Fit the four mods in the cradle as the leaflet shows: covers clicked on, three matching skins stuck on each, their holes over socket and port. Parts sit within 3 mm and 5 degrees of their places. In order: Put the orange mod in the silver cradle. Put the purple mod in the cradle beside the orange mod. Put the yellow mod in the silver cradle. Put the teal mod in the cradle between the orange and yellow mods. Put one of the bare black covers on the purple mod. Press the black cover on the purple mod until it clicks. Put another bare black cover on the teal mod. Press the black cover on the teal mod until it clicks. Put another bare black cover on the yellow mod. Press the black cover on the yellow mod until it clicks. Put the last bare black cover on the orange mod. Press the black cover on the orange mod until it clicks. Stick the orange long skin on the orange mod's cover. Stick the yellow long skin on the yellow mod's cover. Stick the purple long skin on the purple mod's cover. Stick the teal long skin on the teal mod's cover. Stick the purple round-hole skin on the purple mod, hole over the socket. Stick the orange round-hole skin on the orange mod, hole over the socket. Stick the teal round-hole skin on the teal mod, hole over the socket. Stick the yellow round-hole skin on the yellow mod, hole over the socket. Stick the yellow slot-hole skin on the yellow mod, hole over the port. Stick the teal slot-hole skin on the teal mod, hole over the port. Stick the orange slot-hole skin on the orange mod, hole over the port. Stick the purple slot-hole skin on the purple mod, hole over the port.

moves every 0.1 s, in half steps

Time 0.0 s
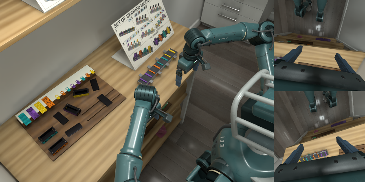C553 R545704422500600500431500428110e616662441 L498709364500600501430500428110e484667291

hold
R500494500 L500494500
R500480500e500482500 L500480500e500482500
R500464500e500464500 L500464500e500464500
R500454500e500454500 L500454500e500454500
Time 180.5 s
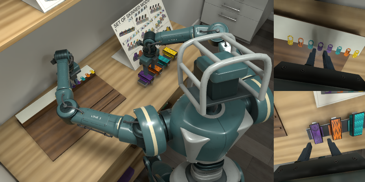C553 R505745468500600499562501578053e575673453 L403751451499600500568500573024e424701379

R467518508
R488510505
hold
hold
hold
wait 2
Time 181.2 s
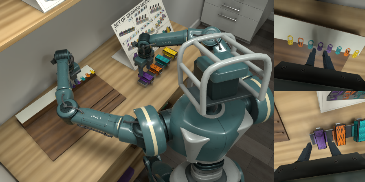C553 R500747469500600500562500579053e571676452 L403751451499600500568500573024e424701379

R504516501
R508532502 L500502500
R508540500 L500512500
R506536501 L500520498
R504532501 L500522498
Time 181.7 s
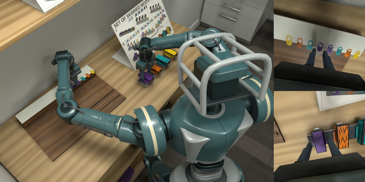C553 R502755469500600500562500579053e572679453 L403753451499600500569501573024e424702379

R500524500500500502500 L500518498
R500514500
L500502500
R500500500
R500500500500500500460 L500500500500500502497
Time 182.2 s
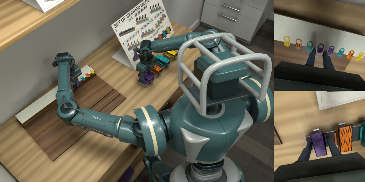C553 R502758469500600500562500579053e572681454 L403756451499600500568501573024e424703378

R500500500500500500460
R500500500500500500460 L500500500500500500497
R500500500500500500460
L500500500500500500497
hold
hold
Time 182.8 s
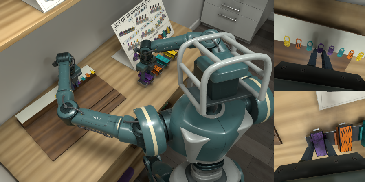C553 R502758469500600500562500579037e572681454 L403756451498600500568501573017e424703378

hold
R500476500
R500454498498502500500
R500444494488508499500
R499450489478516496500
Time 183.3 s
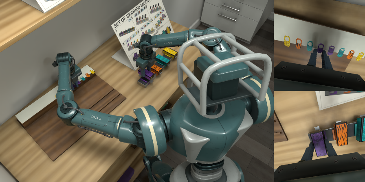C553 R502749469500600494565504576037e572678453 L403756451498600500568501573017e424703378

R499466487472520497500
R498480483470522496500
R498486483468522496500
R498486485468522496500
R498486485468522496500
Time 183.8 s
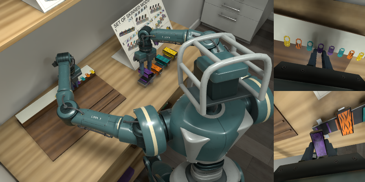C553 R502744465499594466579521557037e570683453 L403756451498600500568501573017e424703378

R498486485468522496500
R498484485468522496500
R498484485468522496500
R495484486468522496500
R495484486468522496500 L500496500
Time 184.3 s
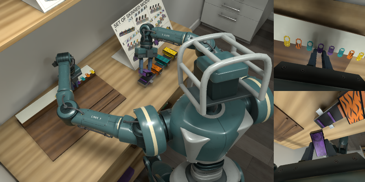C553 R501740461493580441590531532037e567690453 L403756451498600500568501573017e424703378

R495484486468522496500 L502474500
R497482487468524496500 L509450498
R497480489468524496500 L537438491
R495480488468522498500 L568440482500498500500
R495482488468522498500 L586446479
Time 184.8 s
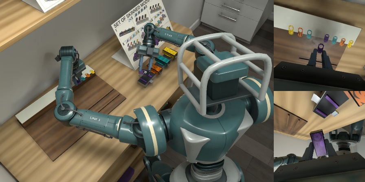C553 R499735458481560422594533502037e568696454 L413742448498600501568501574017e422699375

R495482488468522496500 L594450479
R494482490468522496500 L597452477498496500500
R494480490468522496500 L597454477
R494480492468522496500e534512513 L595454477
R494482492470522496500 L597454477499498498500e504480509
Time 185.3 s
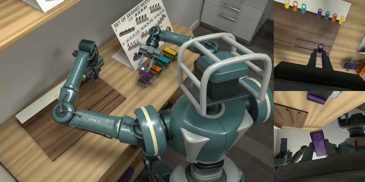C553 R498730455465537414593526474037e575701457 L439730443498600501566501575017e422697373

R494482492470522496500 L597454477499496498500e506476518
R495480495468524498500 L599454478e508462518
R495480495468524498500 L596456479498498500500e511450521
R495482495468522496500 L596456479e514446524
R493480496468522496500 L597454477499496498500e519448530
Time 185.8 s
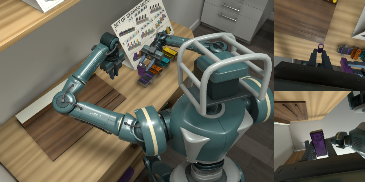C553 R496725453448513416585511449037e587705461 L464717438498600500565501576017e424686378

R495482497470522496500 L597454477e523446531
R497486497476518498500 L594454479500498500500e528442534
R499488498482512499500 L596454481500498500500e533446539
R498494500490506499500 L595460491
L594470505499498498500
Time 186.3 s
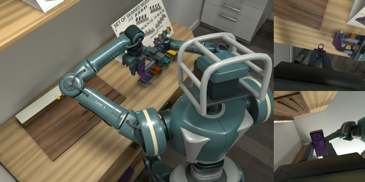C553 R495722453438500422578500438037e595709462 L490706434498600501563501578017e432672388

L583484530
L568500548500498500500
L551508550
L535508542
L517506523
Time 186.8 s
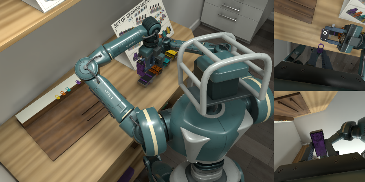C553 R495722453438500421579500438037e594709462 L505706445498600500562501579017e445668403

hold
L500500500
hold
hold
L484504514500500498500
L468508527
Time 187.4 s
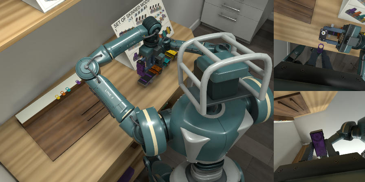C553 R495722453438500421579500438037e595709462 L504706446499600501562500579017e445668403

L462512529500498498500
L466514526
L479516517
L495516505
L500512500
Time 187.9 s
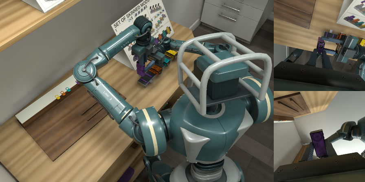C553 R495722453438500421579500438037e595709462 L497710451500600501561500579017e443672403

hold
L500500500
L502498500500500500507
hold
L500500500
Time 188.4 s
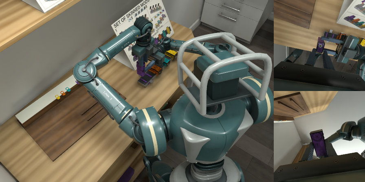C553 R495722453438500421579500438037e594709462 L497710451499600501561500579024e443672403

hold
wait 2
L495494503
L490488506500500500497
L491490504
L496496501500498500497
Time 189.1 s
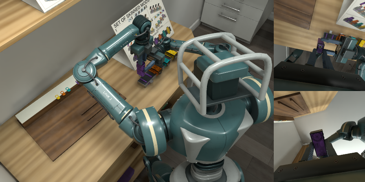C553 R495722453438500421579500438037e594709462 L495709452500600501561500579021e442672402

hold
L500500500500500500497
hold
L500500500500500500497
hold
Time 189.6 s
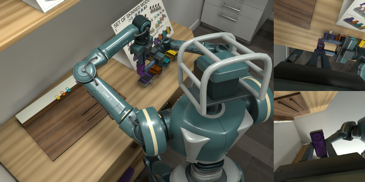C553 R495722453438500421579500438037e594709462 L495709452500600501561500579012e442672402

L500500500500500500497
hold
L500500500500500500497
hold
L500502500
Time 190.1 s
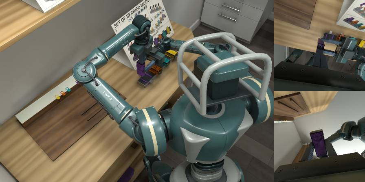C553 R495722453438500421579500438037e594709462 L495709452500600501561500580000e442672402

L500508500
L500514500
L500516500
L500514500
hold
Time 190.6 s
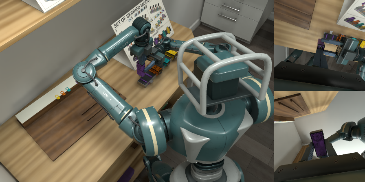C553 R495723453438501421579500438037e594709462 L495711452500600501561500579000e442673402

L500508500
hold
hold
L500510500
L500512500
L500514500
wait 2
L500502500
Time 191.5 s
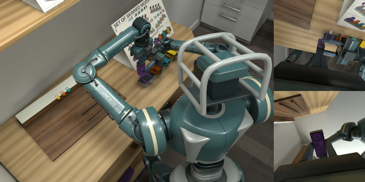C553 R495723453438501421579500438037e595709462 L495711452500600501561499580000e442673402

L500490500
L500484498
L497482497
L477486484
L454492470500500500524
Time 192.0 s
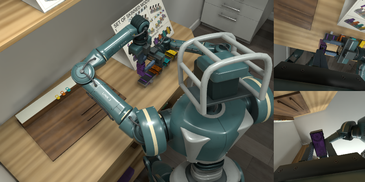C553 R495722453438500421579500438037e594709462 L492708450499600501561500580001e441672401

L427500461e451510440
L411508461498502500500e446516428
R502506500508494502500 L402522473
R504510501516488502500 L398534486500502500500
R503512503522484502500 L396542494500504500500
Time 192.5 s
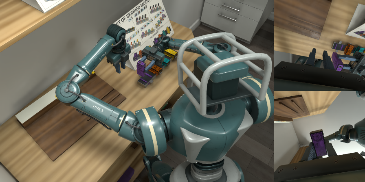C553 R496723453443505418582505443037e592708462 L467713443500600500562500579024e428678384

R503514503528480503500 L398542495500504500500
R505516503530478504500 L400542495500504500500
R505518503530478504500 L400542497
R507516506530480504500 L398542496500502500500
R507516506530480504500 L398542496502504500500
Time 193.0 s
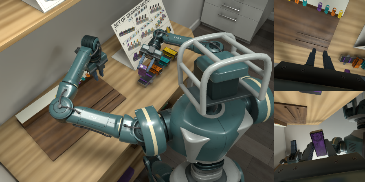C553 R497728454459528413591521464037e581703459 L440725441501600500564500576024e422686371

R506516508532478504500 L400540497
R504518507532478504500 L400540497500502502500e494510474
R504518507530478504500 L398542496500504502500
R506518508530478504500 L398542496
R506516510530478504500 L400542497502502500500
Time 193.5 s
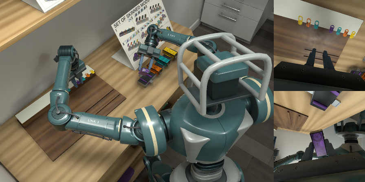C553 R499733456475551418594532491037e572698456 L412736439500600500567500575024e420690366

R506516510530480504500 L400542497502502500500
R506516510530478504500 L408548497502504500500
R505516512532478504500 L420552498
R503516511532478504500 L446552501
R503516511530480504500 L473544501
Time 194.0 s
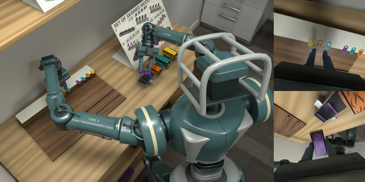C553 R500737459488572432592534520037e567693453 L392749438501600500568499573024e421694369

R503516511530480504500 L493526502
R505514514530478504500
R505514514530478504500 L501500502
R503514513530478504500
R503514513530480504500
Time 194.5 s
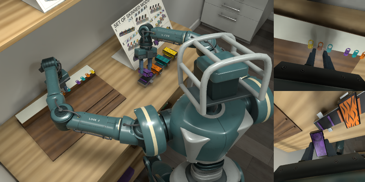C553 R501741463497588453584527546037e568687453 L392751438500600500568500573024e421696369

R503512513532480504500
R504514516532478504500
R502512515530478504500
R502512515530480504500 L500500500
R502512515530480504500
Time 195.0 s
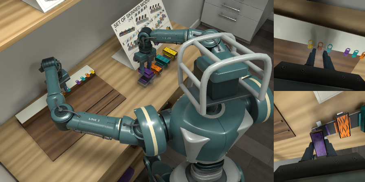C553 R502745467501598480572513568037e571680453 L392751439500600501568499573024e421696369

R500514515530478504500e507472496
R501520513528480503500e501476496
R499528510522484502500
R500532506514490502500
R501522502
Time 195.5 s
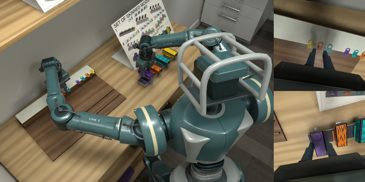C553 R502752469500600500562500579037e572677453 L392751439500600501568499573024e421695369

hold
R500500500
hold
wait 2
R500508500497500497500
R500516498494500492500
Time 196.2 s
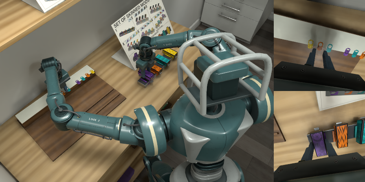C553 R502753469501600498562500579037e572678453 L392751438500600501568499573024e421695369

R500520498494500492500
R500518498497500495500
R502518499
R500516500
R498508501
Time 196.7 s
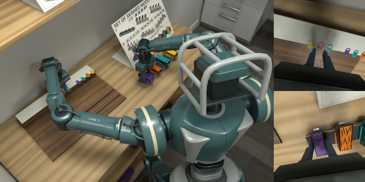C553 R502758469504600496562500579037e569682452 L392751438500600501568499573024e421695369

R497504503
R498504501500500500500
R500504500501500502500
R500504500503500503500
R500504500501500502500
